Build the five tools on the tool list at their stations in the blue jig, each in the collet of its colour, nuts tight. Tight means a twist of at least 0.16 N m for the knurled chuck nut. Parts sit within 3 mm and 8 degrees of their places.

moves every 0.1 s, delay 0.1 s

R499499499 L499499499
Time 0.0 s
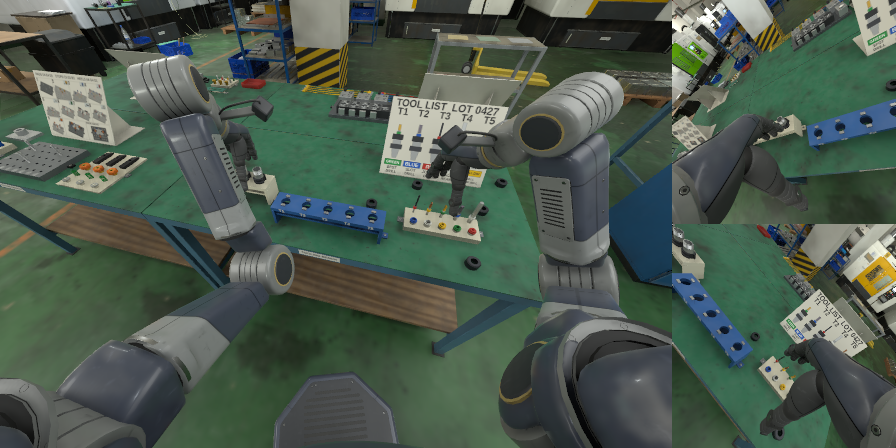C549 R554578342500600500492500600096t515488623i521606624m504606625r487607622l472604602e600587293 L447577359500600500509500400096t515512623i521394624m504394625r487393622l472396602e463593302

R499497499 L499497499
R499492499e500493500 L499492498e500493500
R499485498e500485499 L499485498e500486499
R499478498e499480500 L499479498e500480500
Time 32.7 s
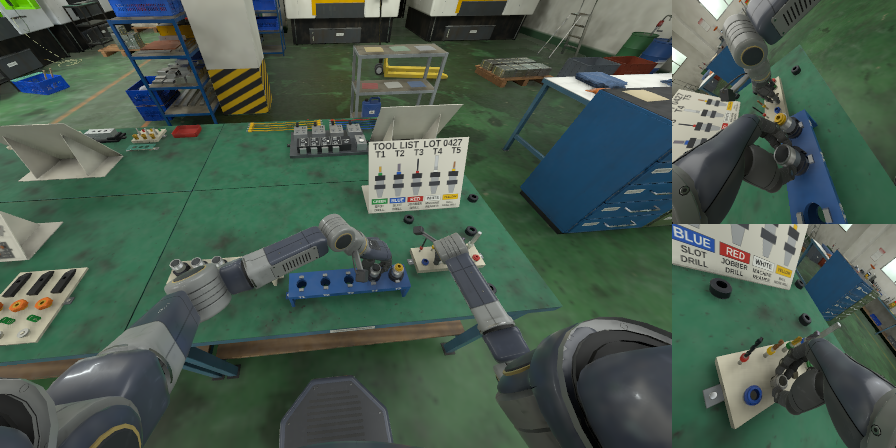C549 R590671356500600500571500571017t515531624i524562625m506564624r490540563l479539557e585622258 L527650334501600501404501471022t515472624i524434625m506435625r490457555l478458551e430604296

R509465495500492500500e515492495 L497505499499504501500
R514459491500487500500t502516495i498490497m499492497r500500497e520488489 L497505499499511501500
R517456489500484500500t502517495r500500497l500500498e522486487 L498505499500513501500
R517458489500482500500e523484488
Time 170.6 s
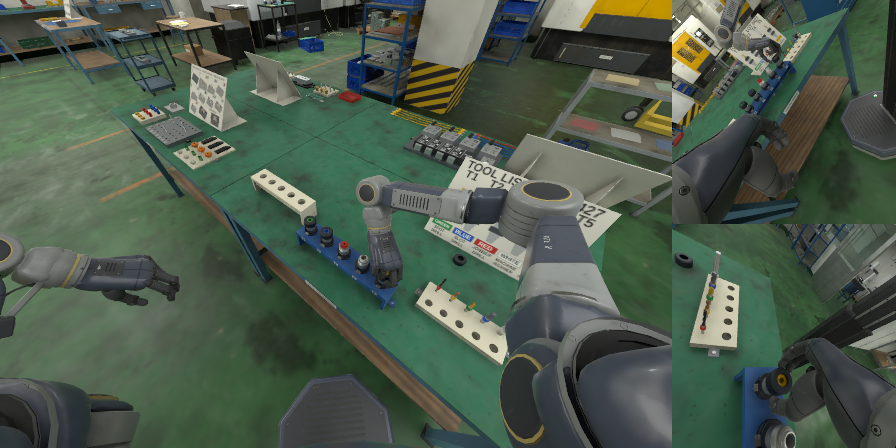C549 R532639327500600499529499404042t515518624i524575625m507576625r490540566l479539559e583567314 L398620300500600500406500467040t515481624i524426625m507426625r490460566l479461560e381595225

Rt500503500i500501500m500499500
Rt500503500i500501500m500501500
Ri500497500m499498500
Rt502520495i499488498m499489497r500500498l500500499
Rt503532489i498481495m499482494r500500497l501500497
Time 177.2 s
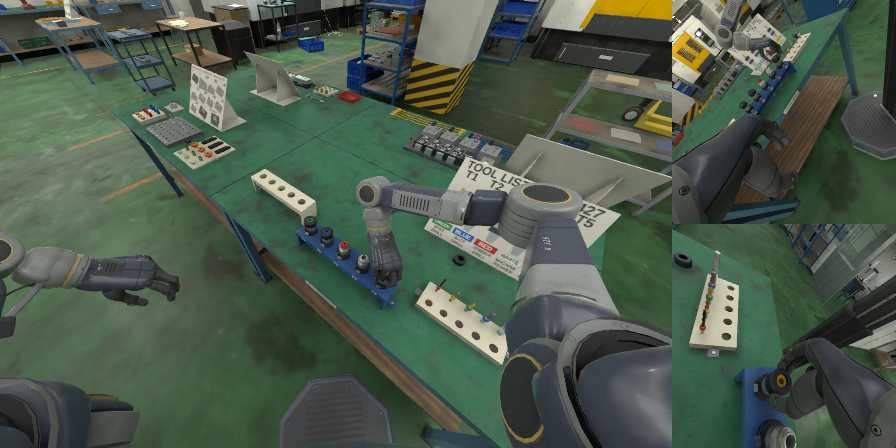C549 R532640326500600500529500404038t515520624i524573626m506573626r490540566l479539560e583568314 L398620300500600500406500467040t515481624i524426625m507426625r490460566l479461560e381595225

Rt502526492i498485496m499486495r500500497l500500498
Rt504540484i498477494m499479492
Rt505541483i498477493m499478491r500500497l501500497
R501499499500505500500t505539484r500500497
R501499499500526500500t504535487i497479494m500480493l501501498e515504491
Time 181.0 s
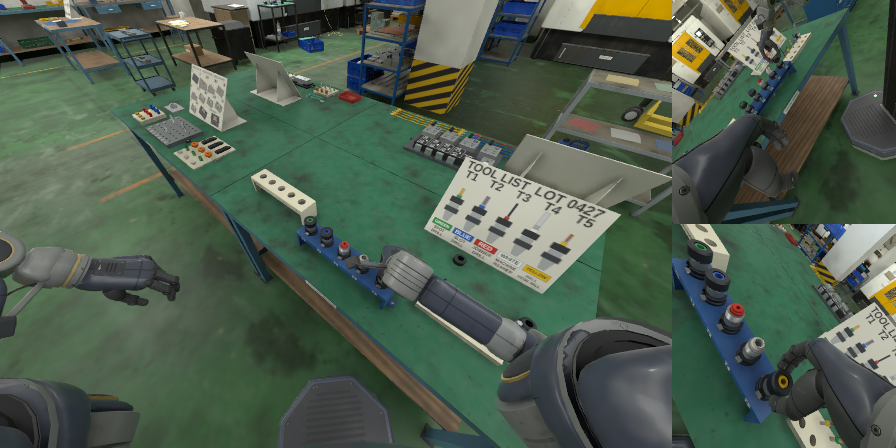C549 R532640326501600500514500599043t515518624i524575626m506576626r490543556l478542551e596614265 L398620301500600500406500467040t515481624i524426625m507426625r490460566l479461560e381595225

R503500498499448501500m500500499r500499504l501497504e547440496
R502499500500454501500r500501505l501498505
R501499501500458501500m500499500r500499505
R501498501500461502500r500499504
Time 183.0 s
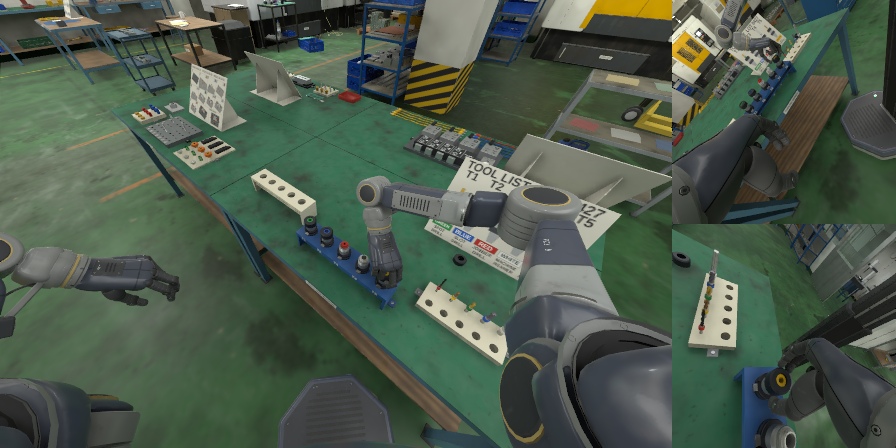C549 R532640326500600499529499404046t515516624i524577626m506577625r490540566l479539560e583569314 L398620300500600500406500467040t515481624i524426625m507426625r490460566l479461560e381595225

R502500499
hold
Rt500504500i499495499m500497500
Rt500505500i499494499m500496500
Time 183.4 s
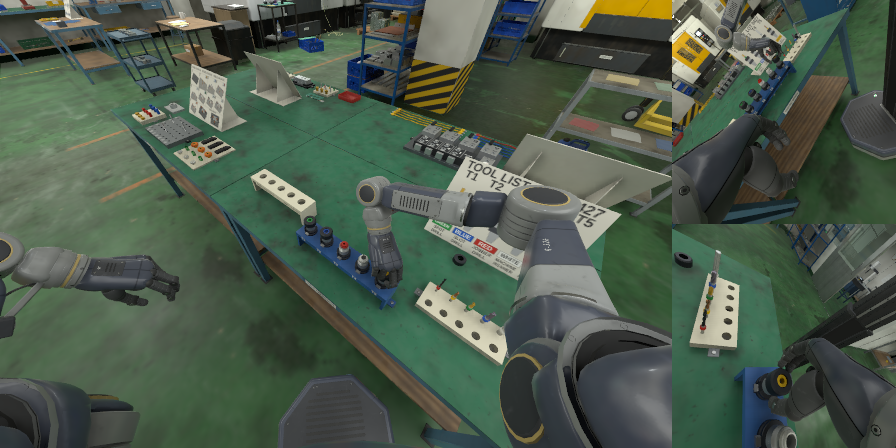C549 R532640326500600500529500404046t515516624i524577626m506577625r490540566l479539560e583569314 L398620300500600500406500467040t515481624i524426625m507426625r490460566l479461560e381595225

Rt500505500i500494500m500496500
Rt500504500i500501500m500499500
Rt500504500m500501500
Rt501515497i499493498m500493498r500500499l500500499
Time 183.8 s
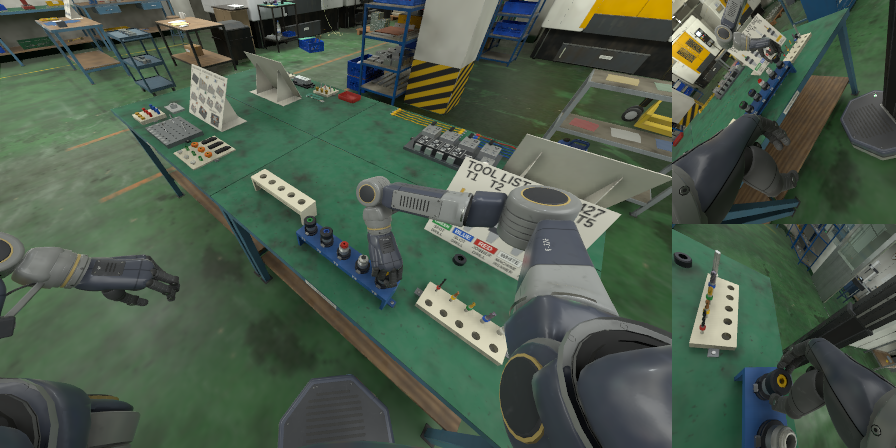C549 R532640327500600500529500404038t515521625i524574625m506574625r490540566l479539560e583569314 L398620300500600500406500467040t515481624i524426625m507426625r490460566l479461560e381595225

Rt503531490i498483496m500484495r500500497l500500497
Rt505544480i498475493m499476491
R501500498500502500500t505542481i498477493r500500497l501500497
R501500498500521500500t505541482r500500497l501501497
R501500499500543500500t504538484i497480494m500480492e525511483
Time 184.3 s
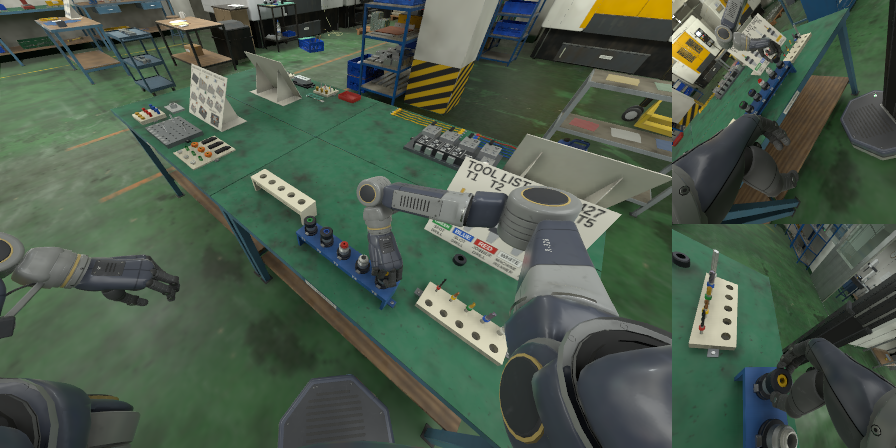C549 R532640326500600500523500403033t515524624i525571625m505572625r490540562l479539556e583570314 L398620300500600500406500467040t515481624i524426625m507426625r490460566l479461560e381595224

R502500499500553500500t503533487i497482496m500482494r500500497l500500498e534510475
R502500498501555500500t503528491i497485497m501486496r500501497l500500498
R502500498501555500500t503523493i497488498m500488497l500500498e538511463
R501500499500555501500t504520495i497490498m500490497r500501497l500501498
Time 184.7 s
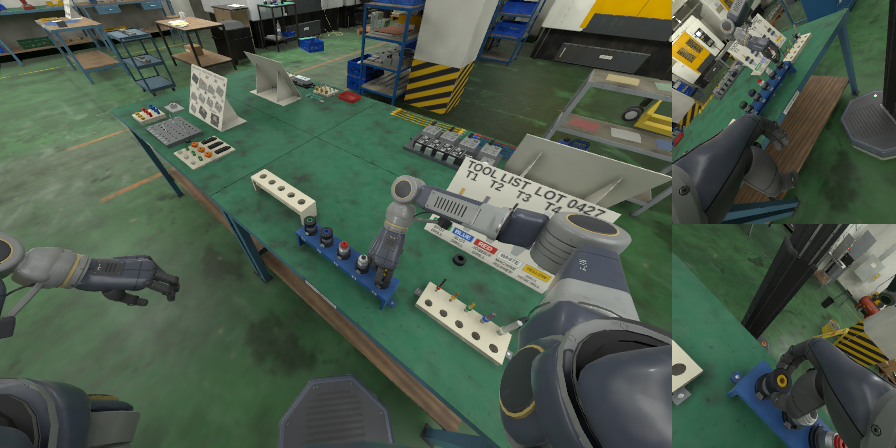C549 R533640326501600500445500416033t514524624i525571625m506572625r490541559l479540554e597575303 L398620300500600500406500467040t515481624i524426625m507426625r490460566l479461560e381595225

R501500499500555501500t504517495i498491498m500491497l500501498e533509455
R501500498501555500500t503516496i498492498r500501498
R501500498500552500500t502515497m501492498l500501499e525498457
R501500499500549500500t502521495i498489498m500489497r499502499
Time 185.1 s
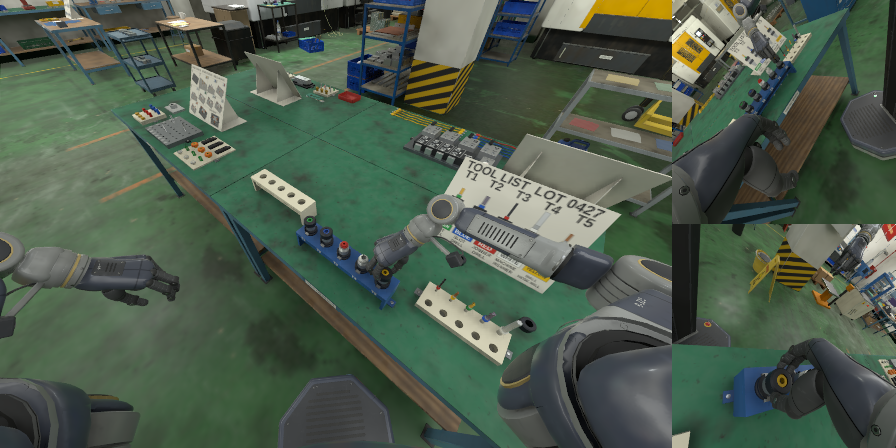C549 R533640326500600500401500486034t515523624i524572625m506572625r490542556l478541551e612578283 L398620300500600500406500467040t515481624i524426625m507426625r490460566l479461560e381595225

R501501499500546499500t503529491i498486497m500486496
R501501498500542500500m500486495e507509473
R501501497500539500500t503528491e498536469
R500501498500540499500t504526492m500487496e491546472
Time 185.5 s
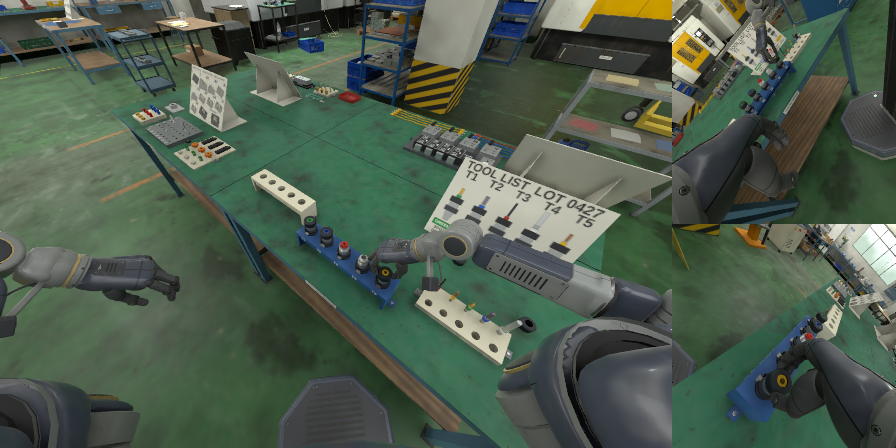C549 R533640326500600500414500551034t514523624i524571625m506572625r490543556l478541551e618578270 L398620301500600500406500467040t515481624i524426625m507426625r490460566l479461560e381595225

R500501498500542499500
R500501499500545499500t504524493i498488497
R500501499500550499500m500488496
R500500499500554499500t504523493
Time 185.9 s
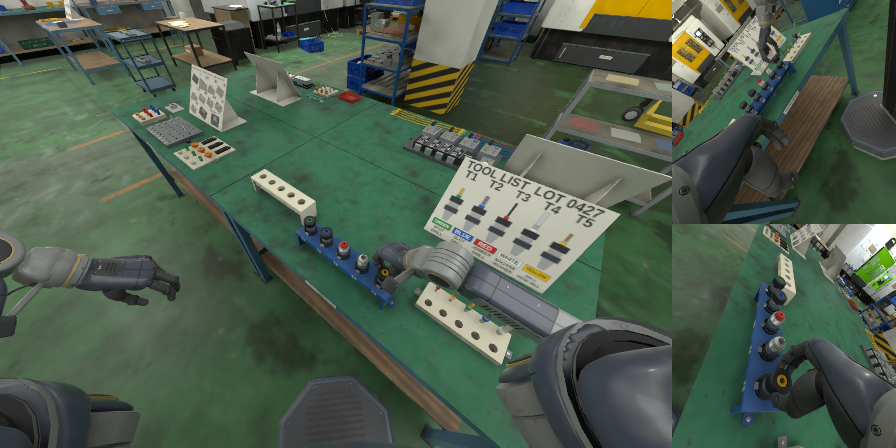C549 R532640326500600500464500593034t514523624i525571625m506572625r490543556l478541551e610599260 L398620301500600500406500467040t515481624i524426625m507426625r490460566l479461560e380595225

R500500500500555499500
R500500500500549499500t504523494m500489497
R500500498499528499500t504524493i498489497
hold
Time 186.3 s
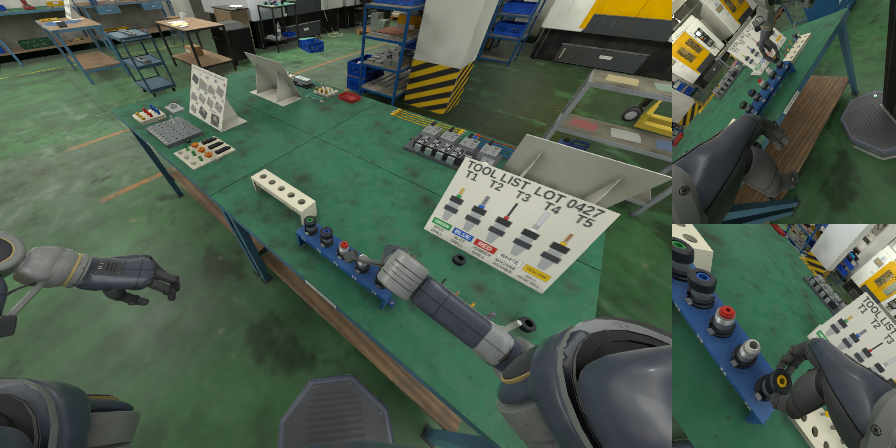C549 R532640327499600501537500593034t514522624i524571625m505571625r490543556l478541551e587620264 L398620301500600500406500467040t515481624i524426625m507426625r490460566l479461560e381595225

hold
Rm501489496
R501500498500500500500t504521495i498491498m501490497
Rt502511498i499495499m500495499
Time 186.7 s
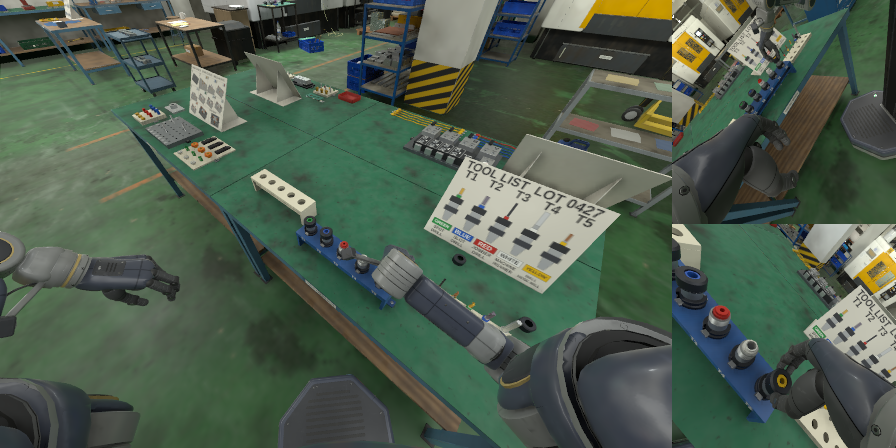C549 R532640326500600500539500592034t515523624i524571625m506572625r490543556l478541551e584621265 L398620301500600500406500467040t515481624i524426625m507426625r490460566l479461560e381595225

R500500499500499500500t499500500i500499500m499500500
Rt499499500i500501500m499501500
R500500498499498500500t500498500i500503500m500503500
R500494498499495500500t500497500i500504500m500504500
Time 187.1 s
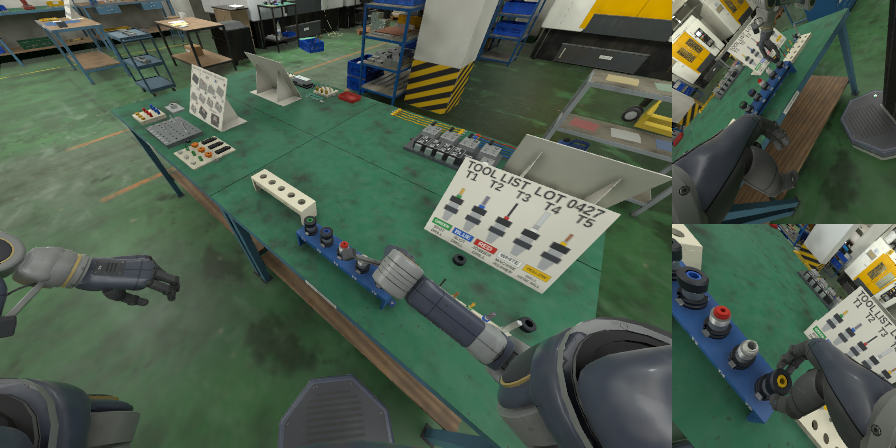C549 R532640326500600500538500592038t514521624i525572625m505573625r490543556l478541551e584621265 L398620301500600500406500467040t515481624i524426625m507426625r490460566l479461560e381595225

R501483499500491500500t500492500i500508500m500508500r500499502l500499501e508493508
R511480504500486500500t500491500i499508500m501509500r501497503l501497503
R527487512500481501500m501505500r500499505l501498505
R541497518500478501500r500499503
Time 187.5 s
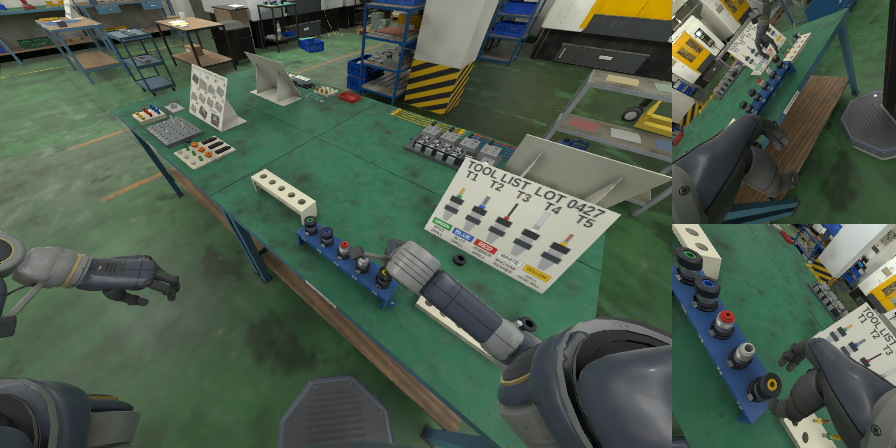C549 R536634328500600500521500598054t514513625i524581625m506582626r490541558l478539553e589618266 L398620301500600500406500467040t515481624i524426625m507426625r490460566l479461560e381595225

R549505521500476500500t501499500r500501505
R552510523500476500500r500499505l500500502
R553512522500477501500r500499505
R553513521500477501500l500500502
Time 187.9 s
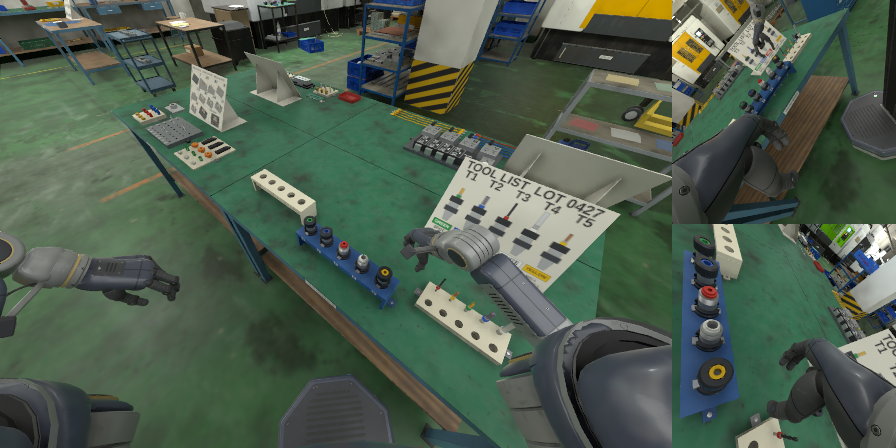C549 R556637338500600499485501599056t515511624i524582625m506582626r490541564l479539557e604607253 L398620301500600500406500467040t515481624i524426625m507426625r490460566l479461560e380595225

R554514521501477501500
R554516520501478501500l501500502
R554517518501478500500
R553517517501477500500
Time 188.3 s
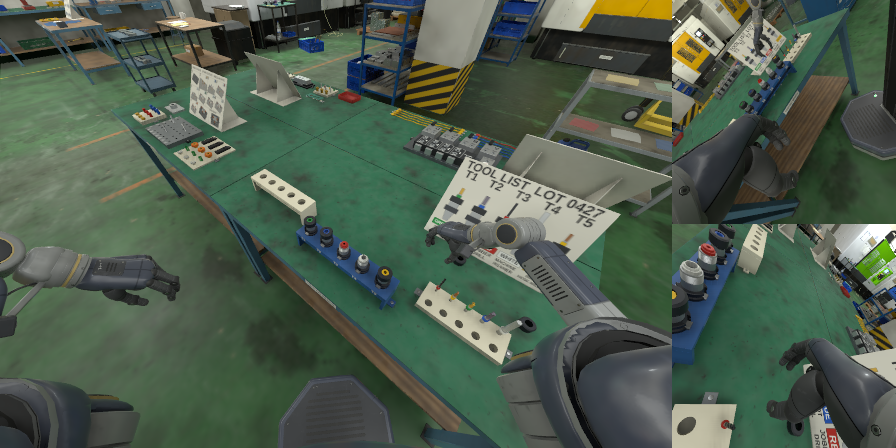C549 R580643347500600499452501588056t515511624i524582625m506582626r490540566l479539559e613596250 L398620301500600500406500467040t515481624i524426625m507426625r490460566l479461560e381595225

R551519515501476500500
R547520513501477500500
R541519511500477500500
R532518508500480499500
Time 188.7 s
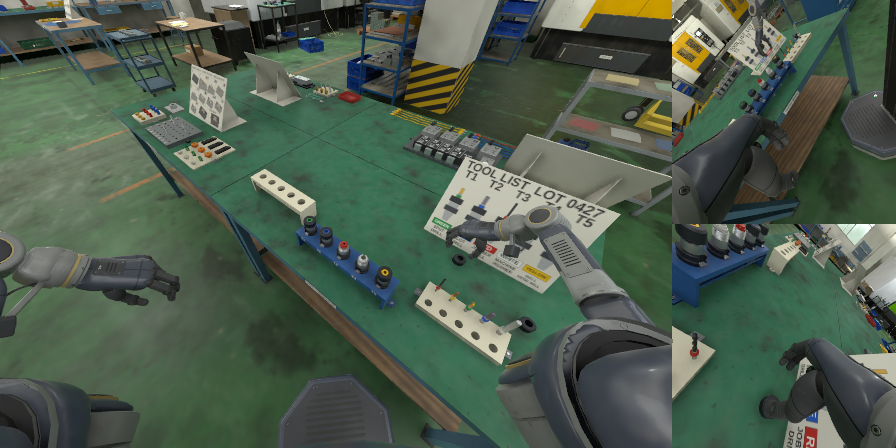C549 R602652353499600499425500566056t515511624i524582625m506582626r490540566l479539559e612594262 L398620301500600500406500467040t515481624i524426625m507426625r490460566l479461560e380595225

R521516505501486499500
R512512501501491499500
R505505499
hold
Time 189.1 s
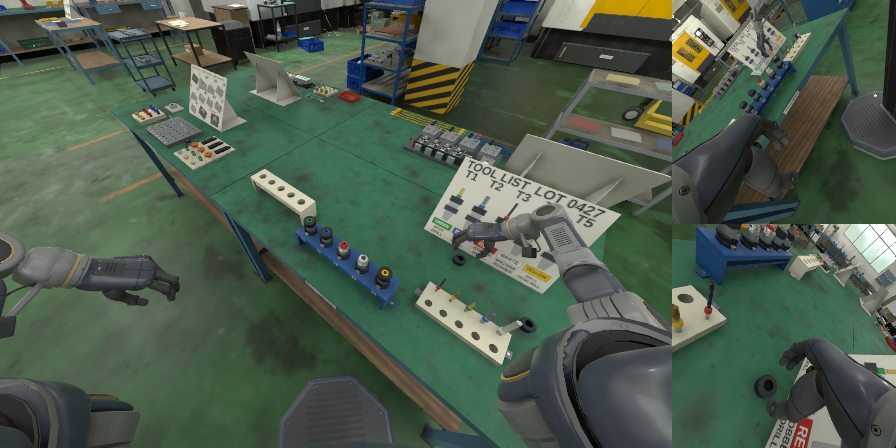C549 R610658355500600500413500549056t515511624i524582625m506582626r490540566l479539559e609592275 L398620300500600500406500467040t515481624i524426625m507426625r490460566l479461560e380595225

hold
hold
R499504499t500502500i500499500m500499500
R498510500t500510499i500495500m500495499r500500498l500500499
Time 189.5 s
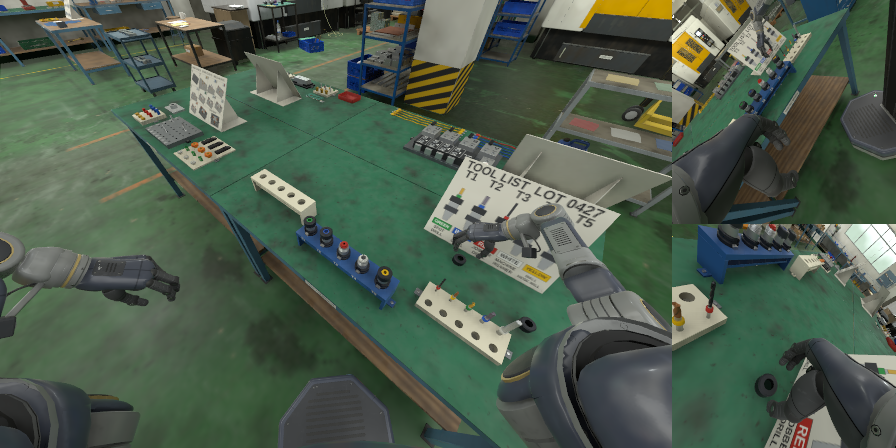C549 R610658356500600500413500550056t515511624i524582625m506582626r490540566l479539559e609592276 L398620301500600500406500467040t515481624i524426625m507426625r490460566l479461560e380595225

R498519500500500501500t500504500i500498500m500498500r500500499l500500501
R499525499t501515498i500492499m500492498r500501498l500500499e492505510
R500521499t500497500i500501500m500501500r500500501l500500501
R501513499i500501500m500501500
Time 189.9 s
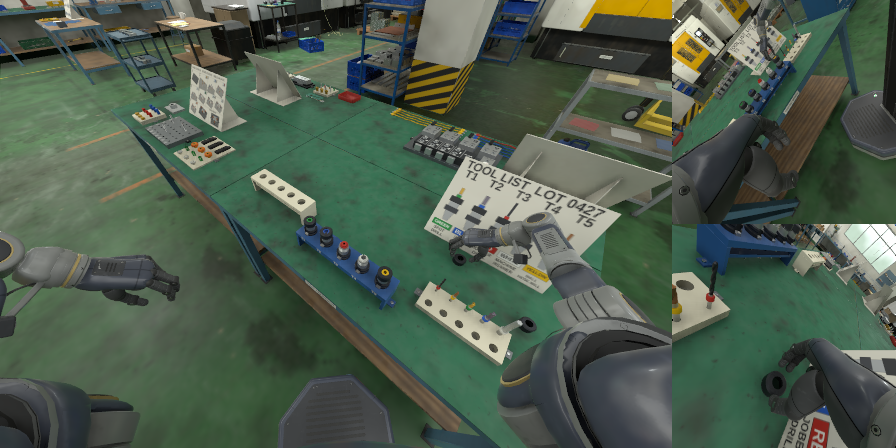C549 R609667356499600499413500550040t516521624i524576625m506577624r490540565l479539559e607593279 L398619301500600500406500467040t515481624i524426625m507426625r490460566l479461560e380595225

R500507499
R499504499
R500502499
hold
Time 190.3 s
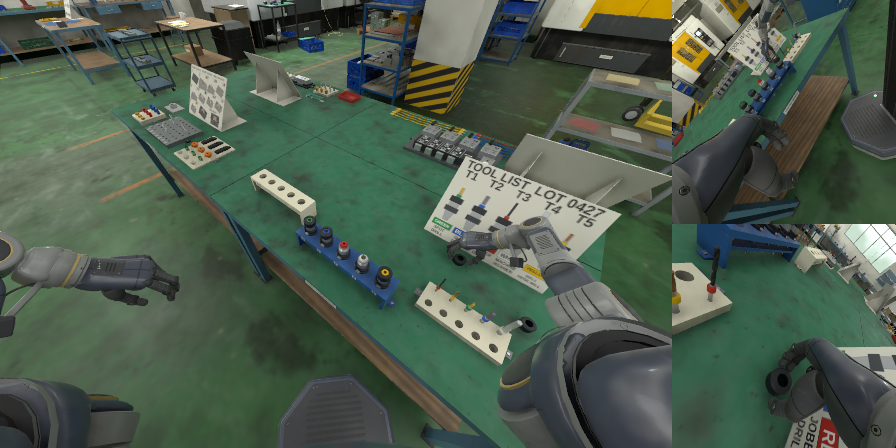C549 R609671356499600500413500550050t515515624i524579625m506579625r490540566l479539560e605594281 L398619300500600500406500467040t515481624i524426625m507426625r490460566l479461560e380595225

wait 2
Rt500509500i500492500m500492500
Rt500505500i500498500m500498500
Rt501520497i499491499m500492498r500501498l500500498
Rt500503500i500495500m500495500r500501500l501500500
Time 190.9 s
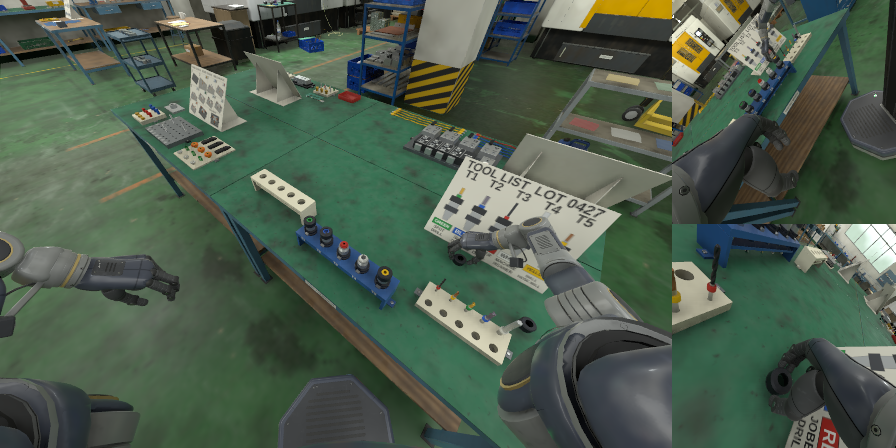C549 R609671356500600500413500550040t515520624i524575625m506575625r490540566l479539560e605595281 L398619300500600500406500467040t515481624i524426625m507426625r490460566l479461560e380595225

Rt500497500i500499500m500499500
Rt501514497i499492499m500493499r500500499l501500500
Rt503534488i498485496m500486495r500500497l500500497
Rt505545480i498479494m499480492
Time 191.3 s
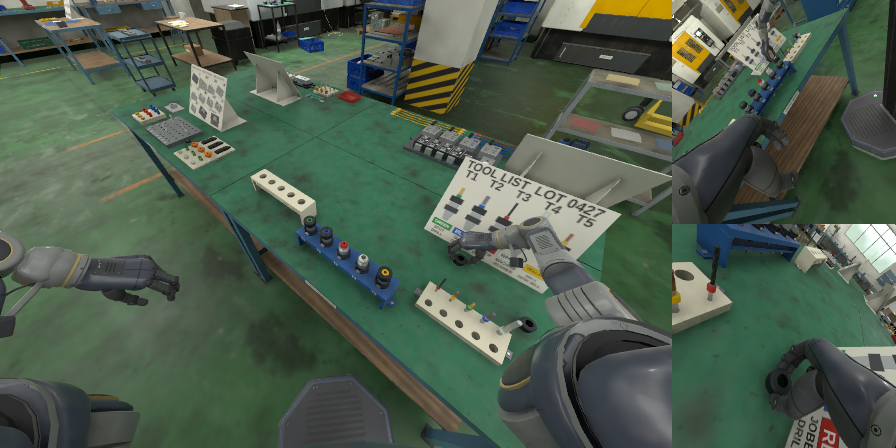C549 R609671356500600500413500550037t515521624i523573625m506573625r490541566l479539559e605594281 L398619300500600500406500467040t515481624i524426625m507426625r490460566l479461560e380595225

R500496499t505543481r500500497
R499490499i498477493m499477491r500500497l501501498
R491483497500494500500t504540483m500478492l501501498
R477476494500484500500t504537485i498480494m500480493r500500497l501501498
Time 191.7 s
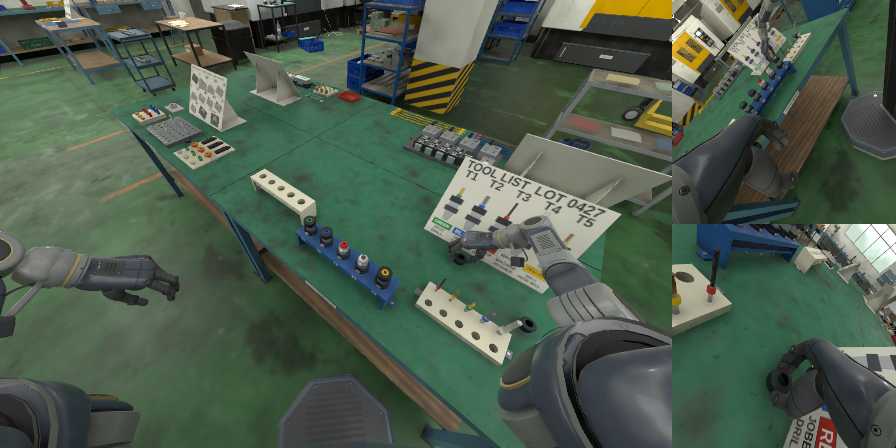C549 R609669356500600500413500550033t516525624i524572625m505573625r490541562l479539556e605594280 L398619300500600500406500467040t515481624i524426625m507426625r490460566l479461560e380595225

R464471492500475500500t503533488i498483496m500483495l500500498
R454471491500468500500t502529490i498486496m500486495r500501497l500500498e501489507
R449474490500465500500t502525492i498487497m500487496l500500498e499488514
R448475489500465500500t502523493i498488497m500488496r499501498l500501498e496490518
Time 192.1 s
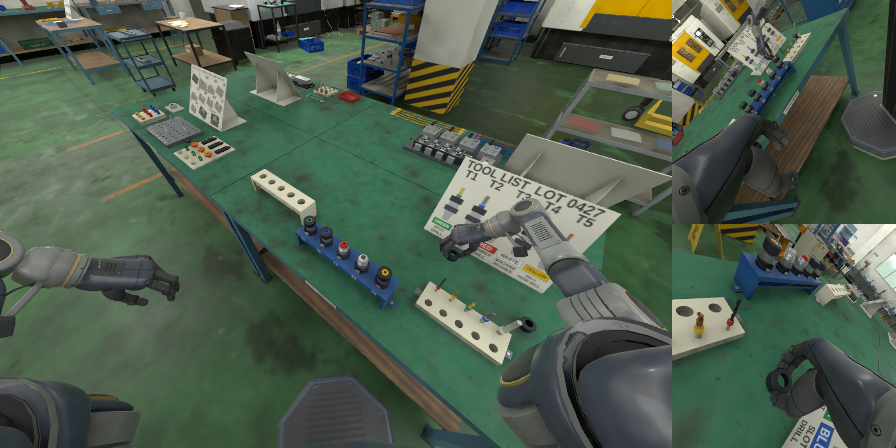C549 R595658353500600500401500516034t515524624i524572625m506573625r490541559l479540553e607591280 L398619301500600500406500467040t515481624i524426625m507426625r490460566l479461560e380595225

R448476489500465501500t502521494i499489498m500489497r499501498e492490522
R448477489500464501500e488490526
R448478489499464500500t502523493m500488496r500501499l500501499e484490529
R447479489499465500500t502525493i498487497r500501499e481489531
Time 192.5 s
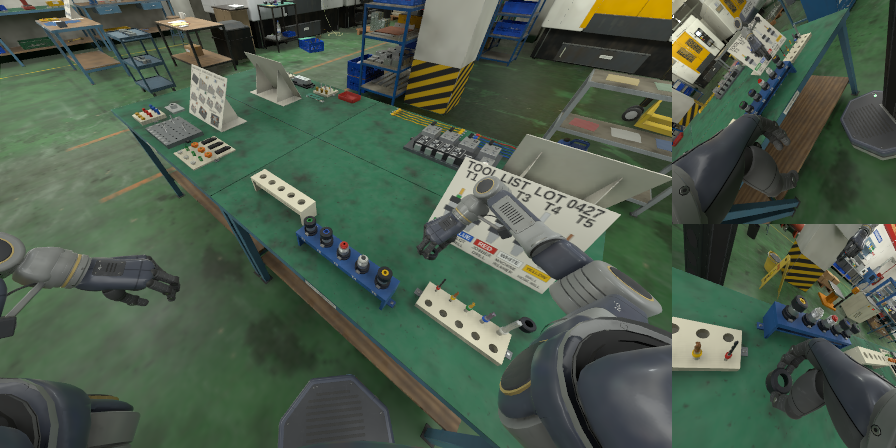C549 R572648349500600500408500462034t515524624i524572625m506573625r490542556l479541551e605587288 L398620300500600500406500467040t515481624i524426625m507426625r490460566l479461560e381595225

R447479489500465501500t502527492m499486495e477488532
R447479489500465501500t502528491i498486496e472488533
R448480489500465500500e468484534
R448480489500465500500e463476536
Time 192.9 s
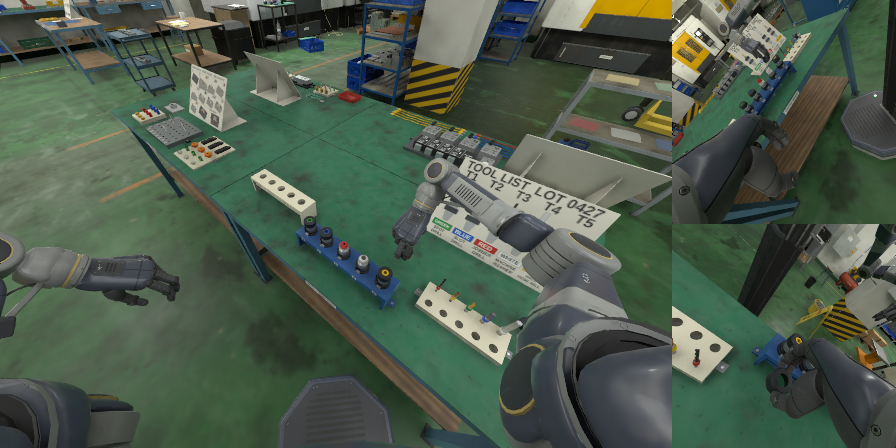C549 R548638344500600500441500419034t515524624i524572625m506573625r490543556l478542551e595582301 L398620300500600500406500467040t515481624i524426625m507426625r490460566l479461560e381595225

R450483489499465500500t503529491m500486495e459469534
R455491490499465500500e454472530
R464498492500470500500e458481521
R476503494500479501500e468491513
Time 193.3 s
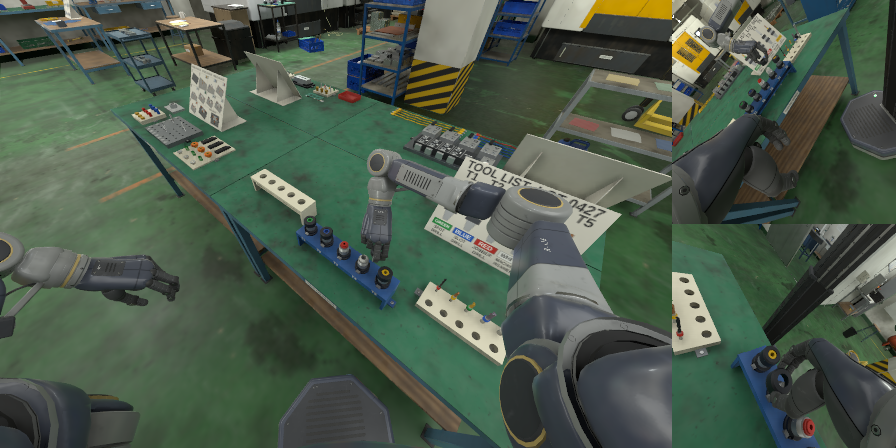C549 R526632340501600500493500400034t515524624i524572625m506573625r490543556l478542551e578570316 L398619300500600500406500467040t515481624i524426625m507426625r490460566l479461560e381595224

R487504496500488501500
Rt502528491
hold
R502500499500500500500
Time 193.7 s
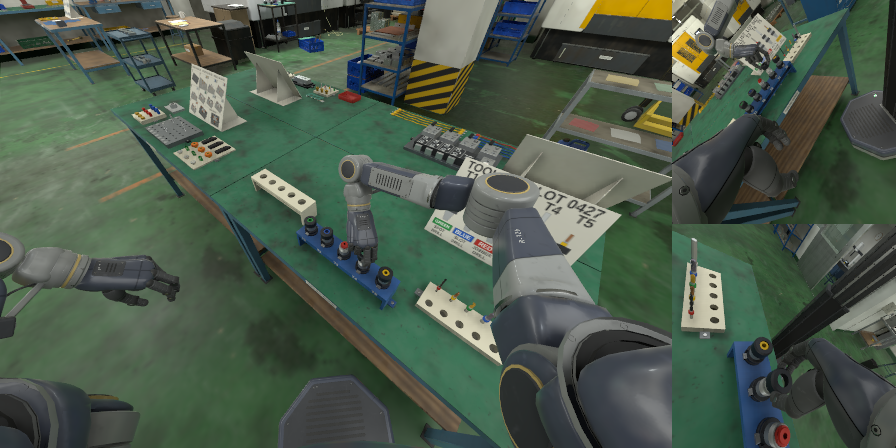C549 R519633339500600500515500401034t515524624i524572625m506573625r490543556l478542551e569568320 L398620300500600500406500467040t515481624i524426625m507426625r490460566l479461560e381595224

hold
hold
R500501499t502527491i499487497
R500503500
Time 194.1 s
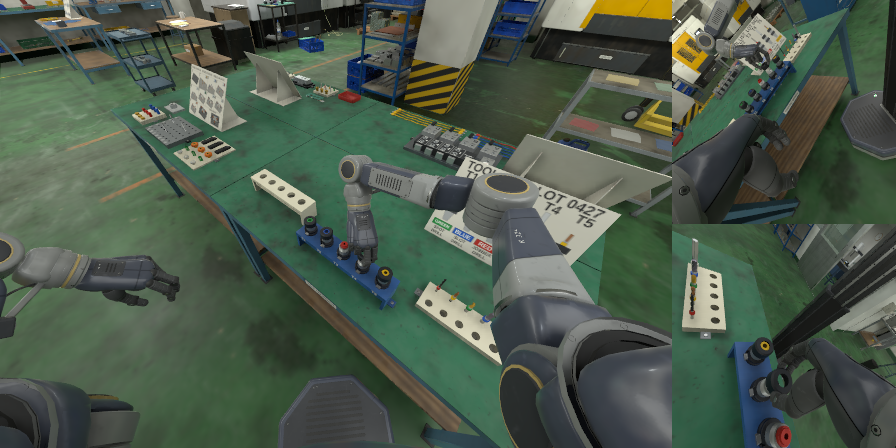C549 R519633339500600500515500401034t515524624i524572625m506573625r490543556l478542551e569568320 L398620300500600500406500467040t515481624i524426625m507426625r490460566l479461560e381595224

R501505500
R502507499
R502509499
R501508499
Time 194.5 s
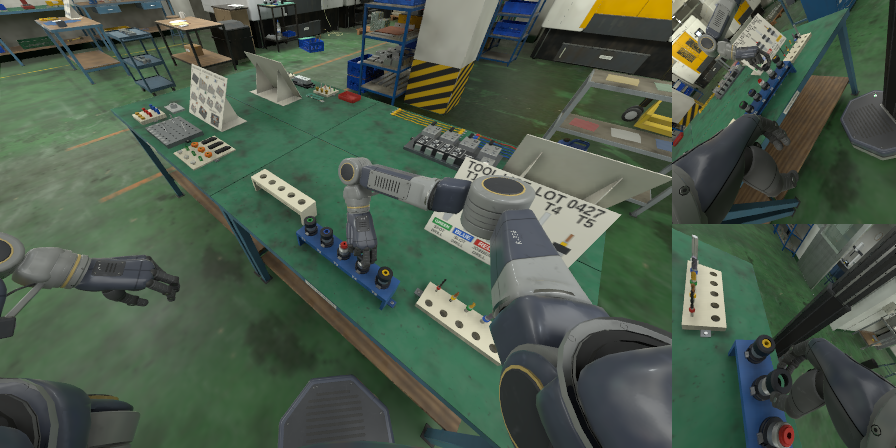C549 R518636339500600500515500401034t515524624i524572625m506573625r490543556l478542551e568569320 L398620300500600500406500467040t515481624i524426625m507426625r490460566l479461560e381595224

R501506499
R501505499t502526492m500487496
hold
hold
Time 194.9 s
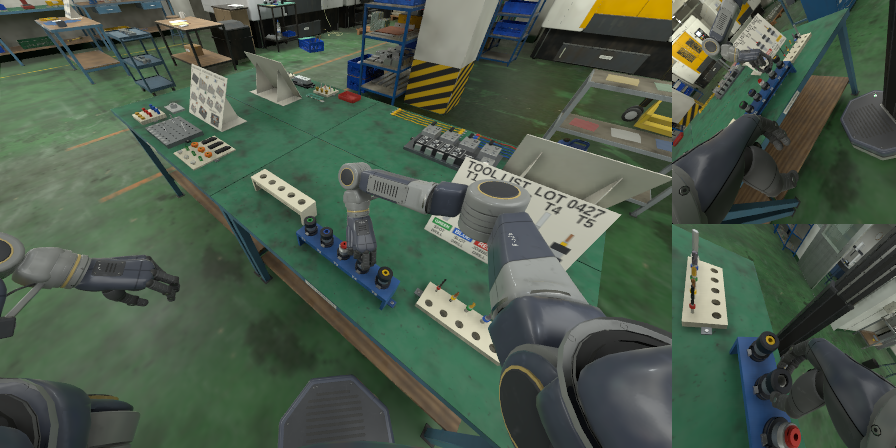C549 R518639339501600500515500401034t515524624i524572625m506573625r490543556l478542551e567571319 L398620300500600500406500467040t515481624i524426625m507426625r490460566l479461560e381595224

R501500499501524500500e517504494
R502500499501547500500
R502500499500554501500e543512480
R502501499500555501500
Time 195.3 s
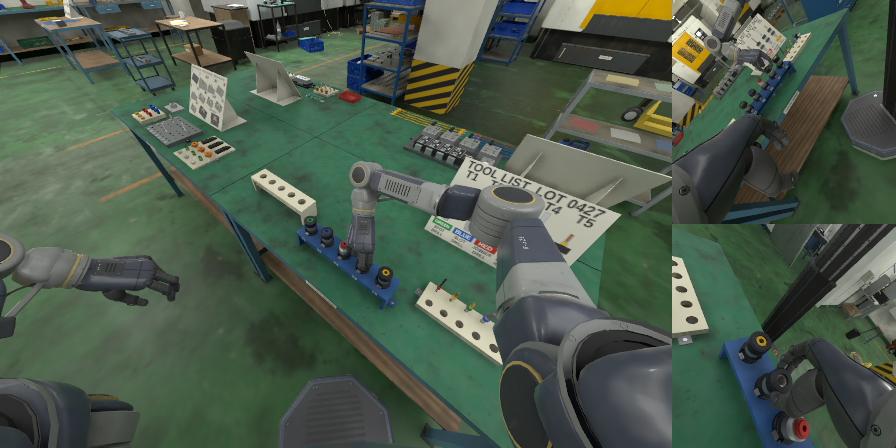C549 R519639339501600501479501402034t515524624i524572625m506573625r490543556l478542551e575573317 L398620300500600500406500467040t515481624i524426625m507426625r490460566l479461560e381595225

R502500499500555500500e546510470
R502500498500555500500
R502501498500556500500e541504464
R501501499501554501500
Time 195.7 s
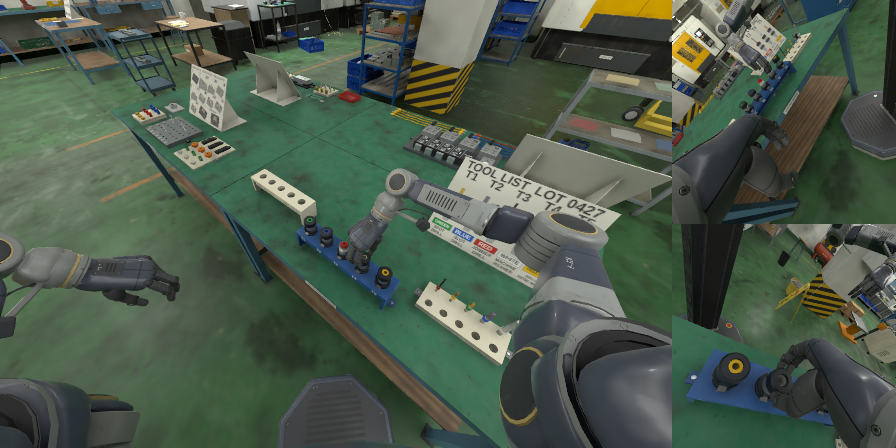C549 R519639339501600500413501451034t515524624i524572625m506573625r490543556l478542551e595578304 L398620300500600500406500467040t515481624i524426625m507426625r490460566l479461560e381595225

R501500499501546501500e526493474
R501500499500538500500
R501501499500535500500
R501501499500534500500e508493492
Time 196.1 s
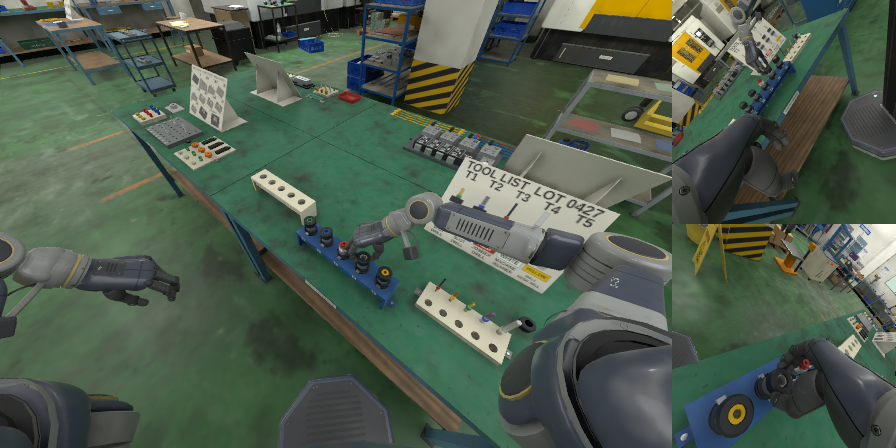C549 R519640339500600500402500521034t515524624i524572625m506573625r490543556l478542551e607575293 L398620301500600500406500467040t515481624i524426625m507426625r490460566l479461560e381595225

R501501498500533500500
R500501498500533500500
R500501498500535500500
R500501499500541500500
